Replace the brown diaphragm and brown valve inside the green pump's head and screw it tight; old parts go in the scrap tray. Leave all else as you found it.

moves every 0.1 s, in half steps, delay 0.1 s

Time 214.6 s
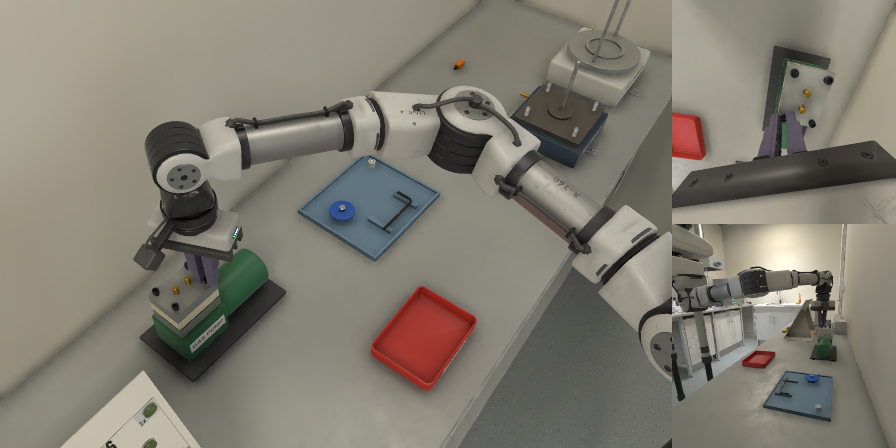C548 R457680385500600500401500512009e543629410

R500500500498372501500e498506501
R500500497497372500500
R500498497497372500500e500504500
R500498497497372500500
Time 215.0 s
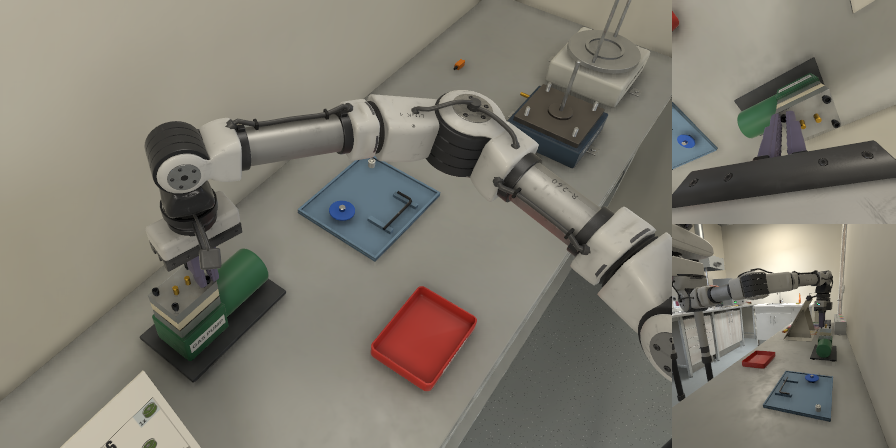C548 R457680385500600500428500430009e543631410

R500498500498372501500e501502502
R500498500498378501500
R500498500500420500500
hold
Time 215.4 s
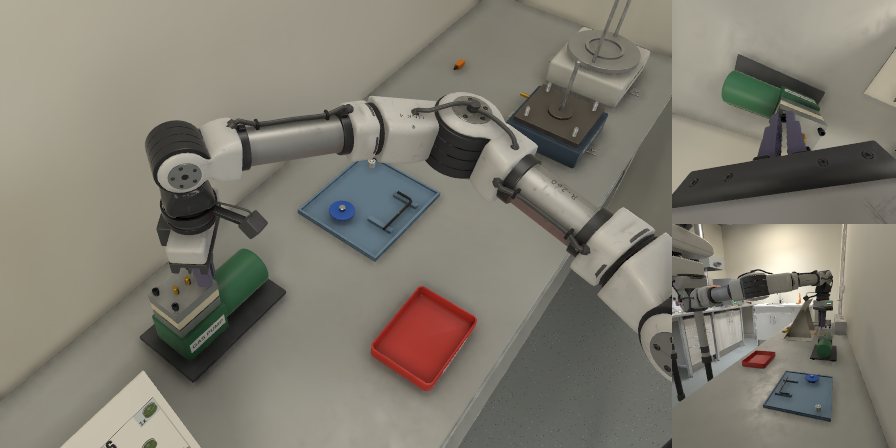C548 R457679385500600500505500400009e543632410

R500500500500494500500
hold
hold
hold
R500500500500500500510
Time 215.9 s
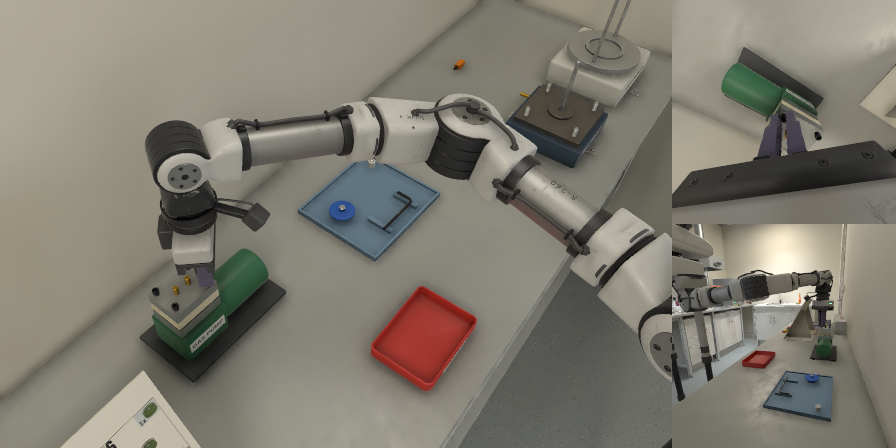C548 R457679385500600500511500401009e543633410

R500500500500500500506
hold
hold
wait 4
R500492500500520497500
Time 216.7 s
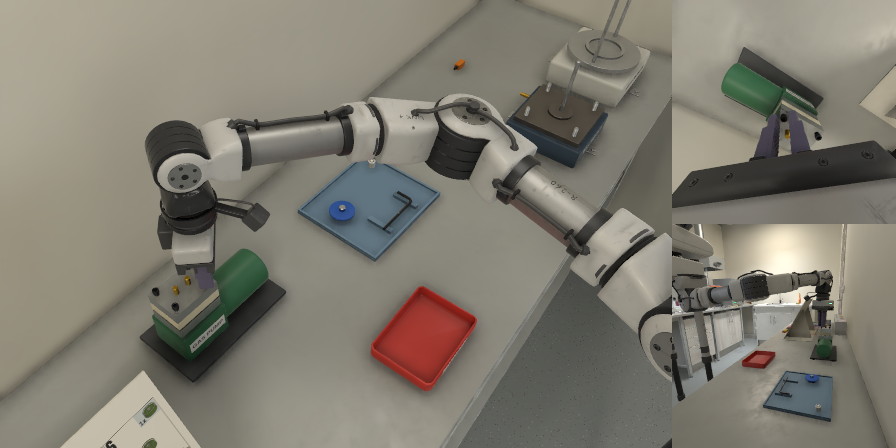C548 R457679385500600500511500401015e543633410

R500478497501552494500e494480489
R500474497501560494500
R500482497500536497500
R500496500
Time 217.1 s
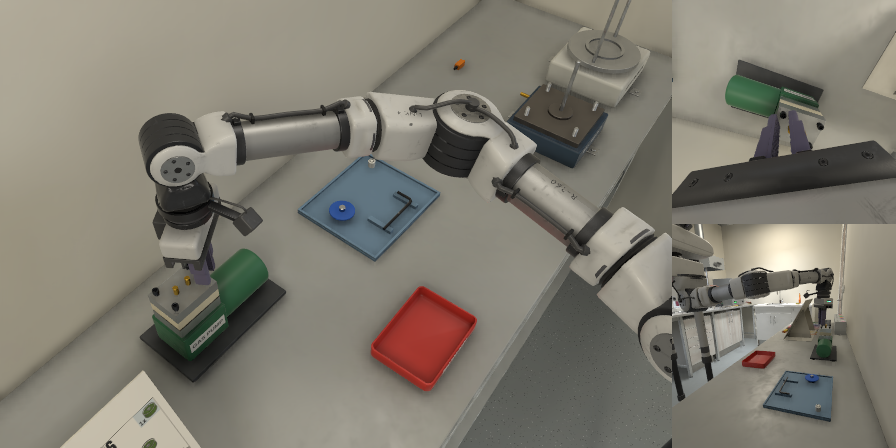C548 R457676385502600500485500401015e542630408

hold
hold
R499498496497540493540
R497496493495578484540e480498478
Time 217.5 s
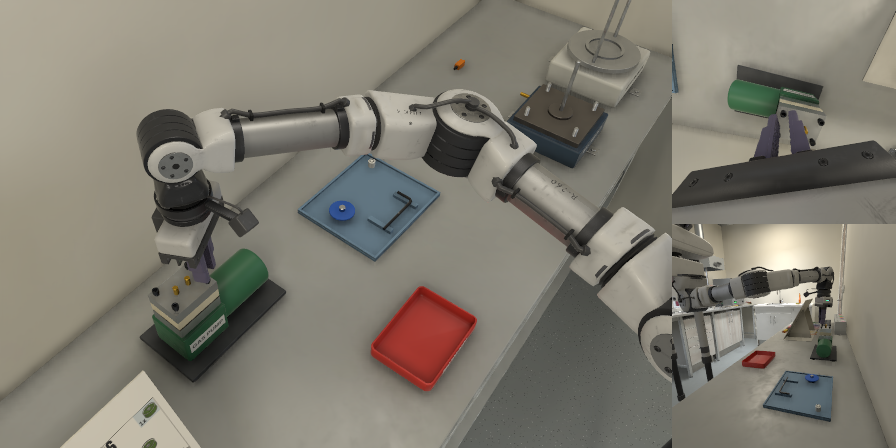C548 R457675385503600499479500402015e542630408

R497498490491600482540e479498481
R497500490489600483540
R497500490486600486540
R493500488483600488540e509512511
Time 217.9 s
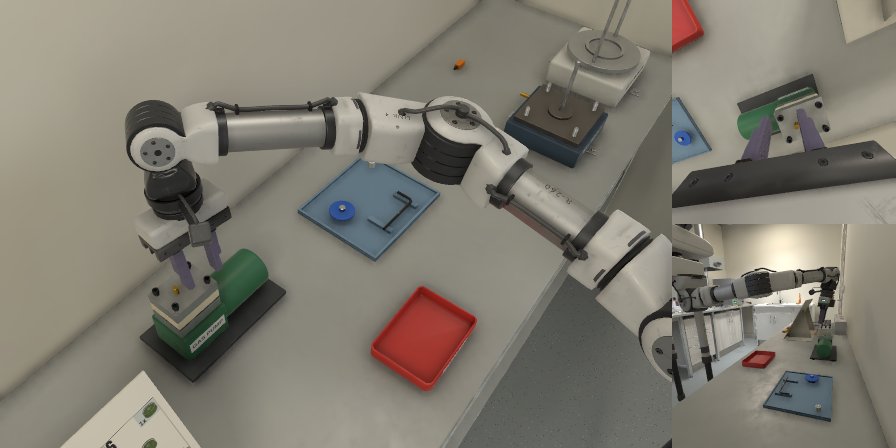C548 R456675383511599486422500437043e538630405

R491502489481600492540
R488500492481600495534
R487500490482600499500e544518542
R485502491481600502500e556514547
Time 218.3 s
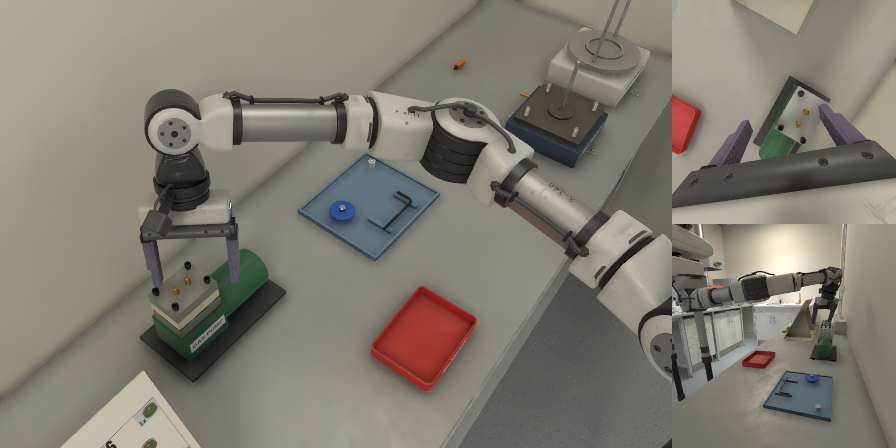C548 R454675381500595469400500502099e542634409

R485500494481600508500e560508549
R482500497480600511500e562506545
R482500499484600513500e563498540
R483498501487600516500e556484532
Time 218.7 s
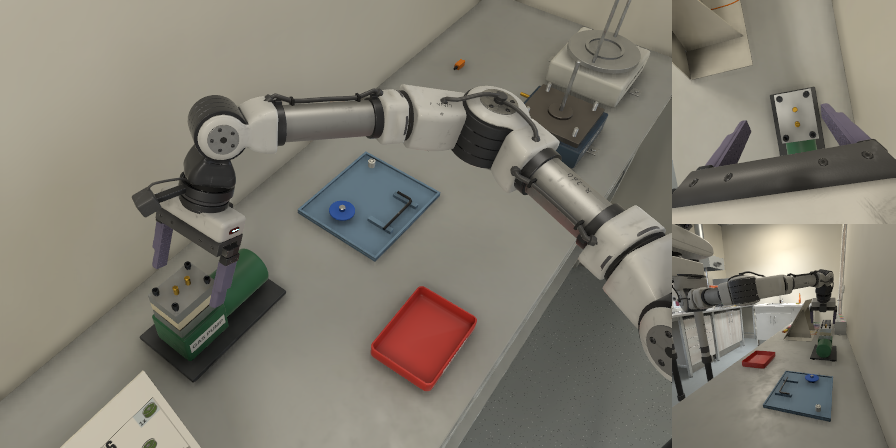C548 R451675380471590467424500565099e554636418

R485500504491596518500e549466522
R488500507492594519500e530452509
R489502509495590519500e511472501
R491500508498588520500e488524497
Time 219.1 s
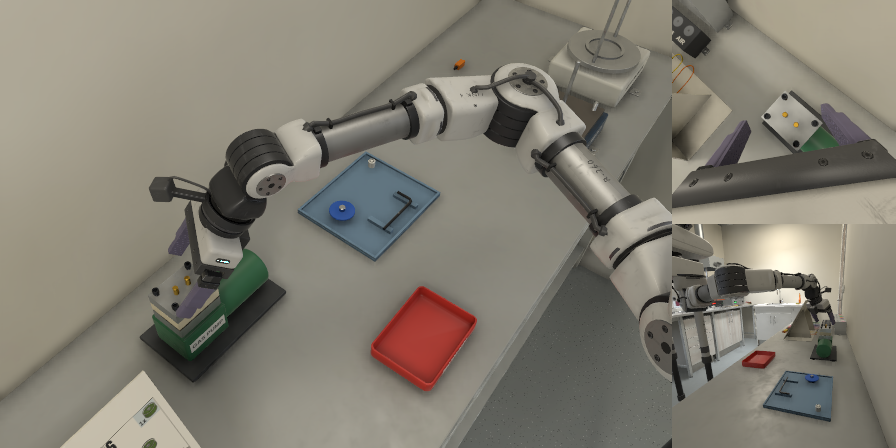C548 R448675381445583490481499598099e563630423

R492504509501590520500e463536486
R493504513505596519500e441512468
R496510514507586518500e433496459
R499520508508564514500e446498464
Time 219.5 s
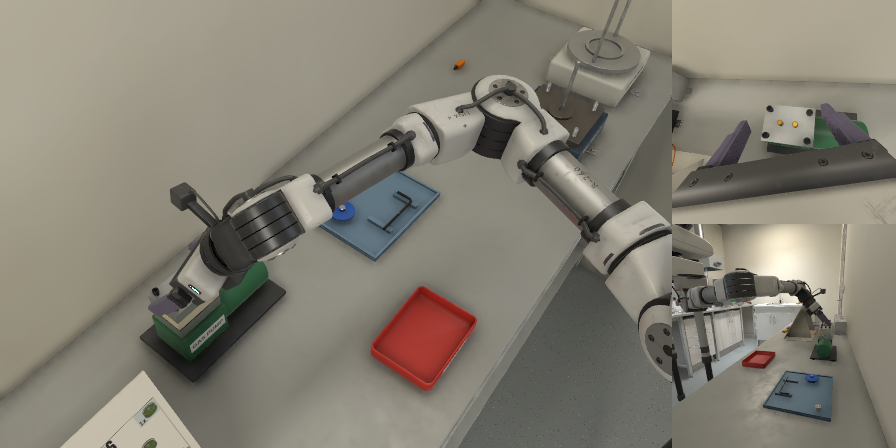C548 R447676382440575528542500591099e557632420

R501532507506540508500
R501538502503518503500
R500532500
hold
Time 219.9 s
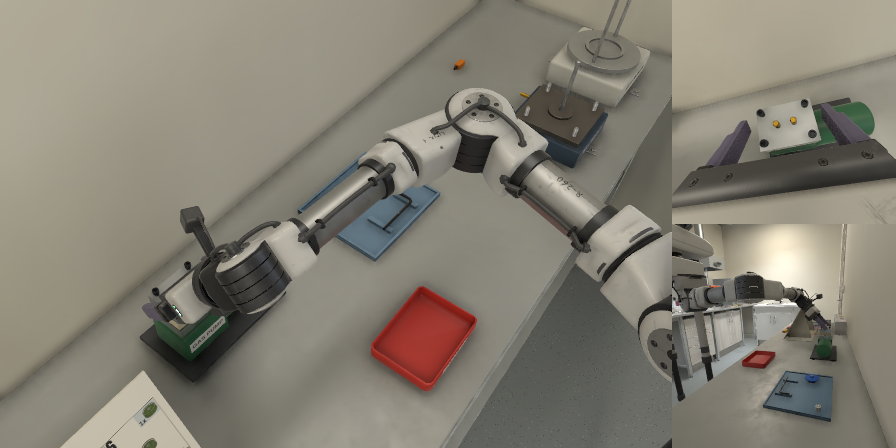C548 R447682383445571544562500578099e549634415

hold
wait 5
R501500502
hold
hold
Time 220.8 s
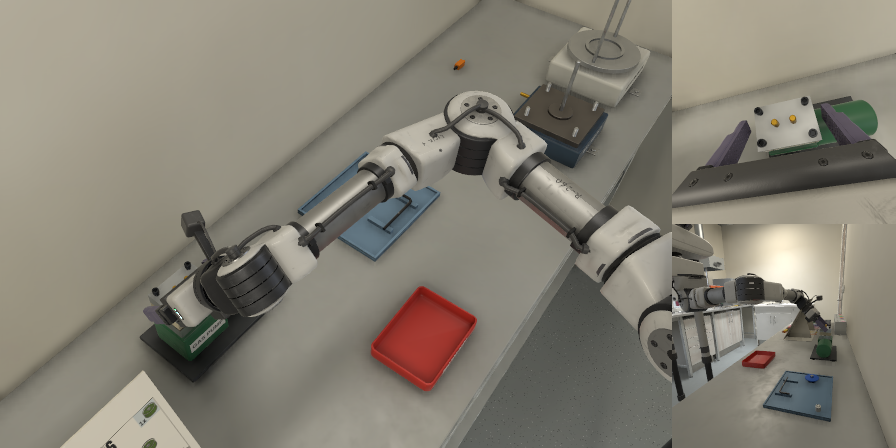C548 R447683383445571544562500578099e549635415

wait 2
R500500500500500500460
R500500500500500500460
R500500500500500500460
hold
R500500500500500500460
